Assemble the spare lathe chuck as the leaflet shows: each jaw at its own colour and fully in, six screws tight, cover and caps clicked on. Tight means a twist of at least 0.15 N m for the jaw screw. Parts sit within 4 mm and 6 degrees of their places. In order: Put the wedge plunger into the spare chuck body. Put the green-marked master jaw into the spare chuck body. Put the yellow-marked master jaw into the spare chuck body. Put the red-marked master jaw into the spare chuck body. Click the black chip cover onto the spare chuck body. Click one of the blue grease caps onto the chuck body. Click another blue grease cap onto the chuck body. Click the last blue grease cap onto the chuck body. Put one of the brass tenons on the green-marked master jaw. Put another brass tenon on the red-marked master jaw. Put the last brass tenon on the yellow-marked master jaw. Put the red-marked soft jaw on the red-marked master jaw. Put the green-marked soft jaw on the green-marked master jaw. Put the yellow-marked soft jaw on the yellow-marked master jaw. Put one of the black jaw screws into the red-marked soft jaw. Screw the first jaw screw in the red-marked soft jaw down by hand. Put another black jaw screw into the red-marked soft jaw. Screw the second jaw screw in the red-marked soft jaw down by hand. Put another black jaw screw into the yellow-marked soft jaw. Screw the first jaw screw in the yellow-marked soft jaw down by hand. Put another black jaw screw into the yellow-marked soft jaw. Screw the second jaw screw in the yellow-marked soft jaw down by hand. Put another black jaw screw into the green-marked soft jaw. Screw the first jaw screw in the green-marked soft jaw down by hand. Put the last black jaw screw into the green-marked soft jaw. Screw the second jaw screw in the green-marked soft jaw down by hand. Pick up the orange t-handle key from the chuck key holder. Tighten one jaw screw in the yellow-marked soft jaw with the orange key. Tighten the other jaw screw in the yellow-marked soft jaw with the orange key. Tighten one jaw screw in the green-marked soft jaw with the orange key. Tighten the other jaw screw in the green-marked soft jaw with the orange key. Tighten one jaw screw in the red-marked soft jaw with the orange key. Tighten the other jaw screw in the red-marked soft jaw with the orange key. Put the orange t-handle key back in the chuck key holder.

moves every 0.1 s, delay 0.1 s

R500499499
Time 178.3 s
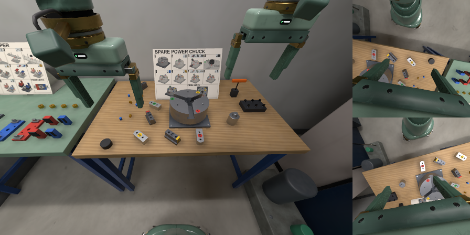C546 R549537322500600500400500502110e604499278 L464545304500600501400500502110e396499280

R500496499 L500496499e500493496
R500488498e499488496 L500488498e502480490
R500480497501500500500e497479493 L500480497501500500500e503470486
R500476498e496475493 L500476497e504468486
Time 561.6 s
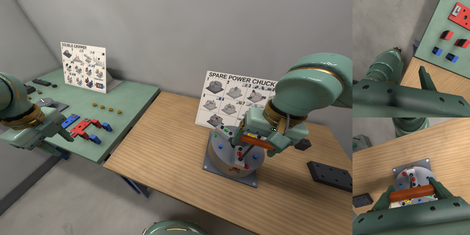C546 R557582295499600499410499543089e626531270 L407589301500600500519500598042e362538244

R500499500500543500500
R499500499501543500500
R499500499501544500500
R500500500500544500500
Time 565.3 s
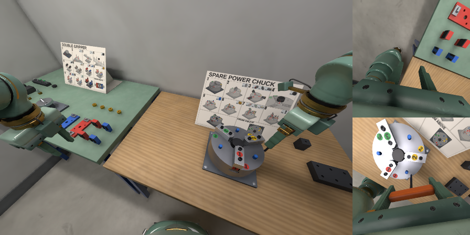C546 R581580302499600501588500547089e635537251 L407589301500600500519500598042e362538244

R553513514500518499500
R552513515501518499500
R553513515501518499500
R552513514500517499500
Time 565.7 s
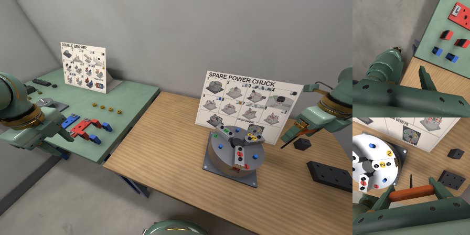C546 R607586308499600501598500519089e637539242 L407589301500600500519500598042e362538244

R552513514500517499500
R552513515501517499500
R553513515501518499500
R553513515501518499500
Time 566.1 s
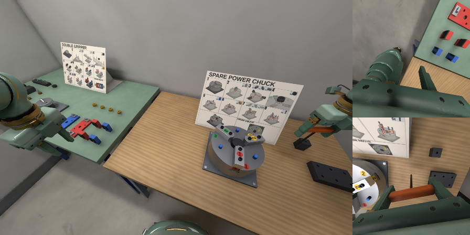C546 R629592314499600501600501493089e637540242 L407589301500600500519500598042e362538244

R550513514501516499500
R543511512500514498500
R533508510500511498500e495500517
R518504506501506499500
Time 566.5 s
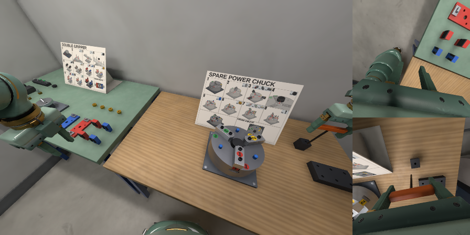C546 R650598320500600501595501469089e635542248 L407589301500600500519500598042e362538244

R506501502501502499500
R500500500
hold
hold
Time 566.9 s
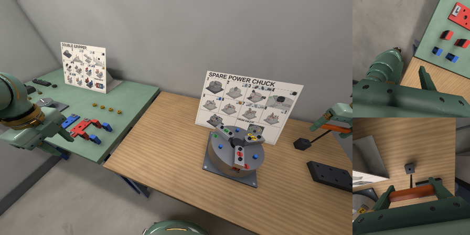C546 R655599321501600501593500464089e635541251 L407589301500600500519500598042e362538244

hold
R500500501
hold
hold
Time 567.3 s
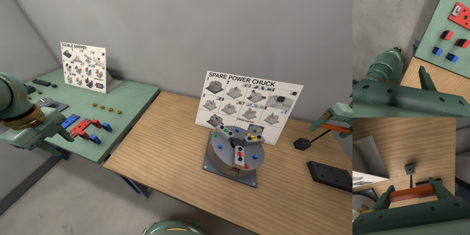C546 R655599322501600501593500464089e635542251 L407589301500600500519500598042e362538244

hold
R500500500
R500502502
R500503504
R501503504
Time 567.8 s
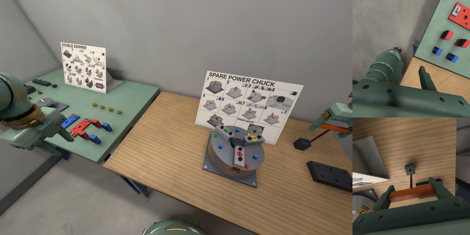C546 R655600322501600501593500464089e634542252 L407589301500600500519500598042e362538244

R501503503
R501503503499500500500
R501503503
R501503504
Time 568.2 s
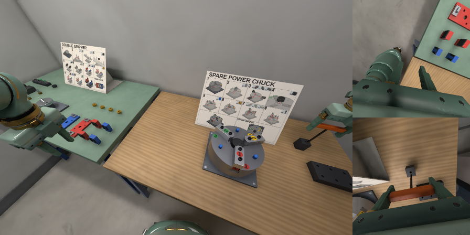C546 R656601324500600500593500464089e634542254 L407589301500600500519500598042e362538244

R501503504
R501502503
R501503502
R500504501
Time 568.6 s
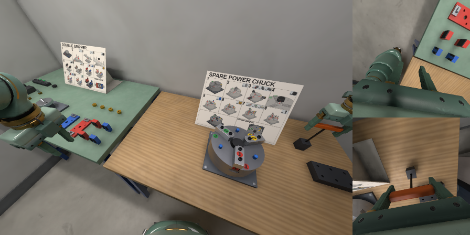C546 R656603326500600500593500464089e633543257 L407589301500600500519500598042e362538244

R500505500
R500505500
R500504499
R499504499
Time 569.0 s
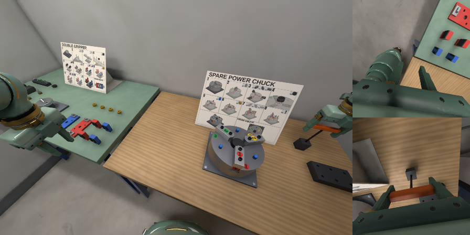C546 R656605326501600500593500464089e632544257 L407589301500600500519500598042e362538244

R500504500
R500505500
R500505499
R500504499
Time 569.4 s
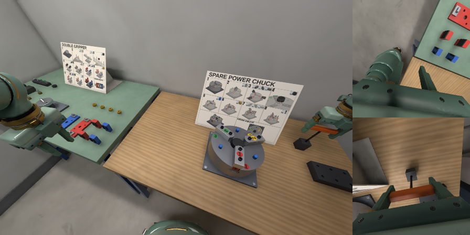C546 R656608326501600500593500464089e632545258 L407589301500600500519500598042e362538244

R500504500
R500505500
R500505499
R500504499
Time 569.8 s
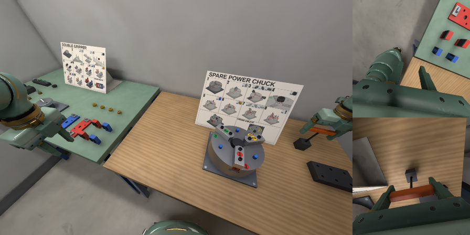C546 R656610326501600500593500464089e632545258 L407589301500600500519500598042e362538244

R500504500
R500504500
R500504500
R500505499
